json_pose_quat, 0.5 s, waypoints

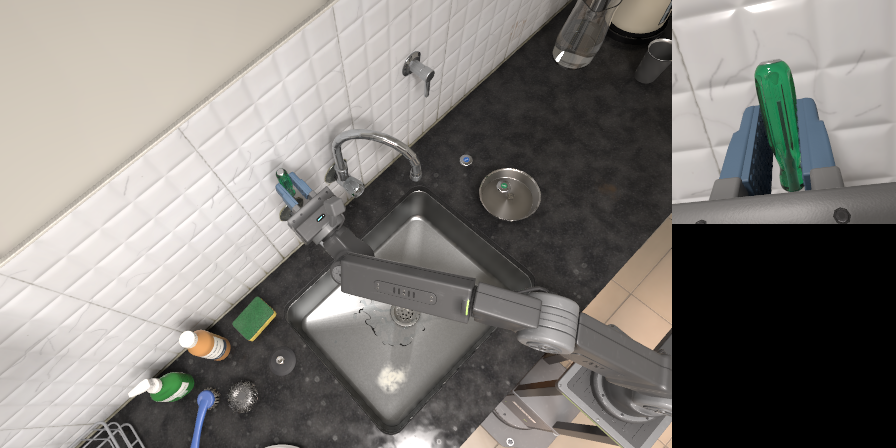R 683 242 1243, 94 0 33, 0 -100 0, 21. Camera 290 356 1914, 37 -17 -91, -67 -73 -14
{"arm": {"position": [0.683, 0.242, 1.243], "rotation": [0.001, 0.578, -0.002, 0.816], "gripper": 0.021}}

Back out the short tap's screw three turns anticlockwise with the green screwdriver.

{"arm": {"position": [0.685, 0.239, 1.237], "rotation": [-0.193, 0.570, 0.140, 0.787], "gripper": 0.000}}
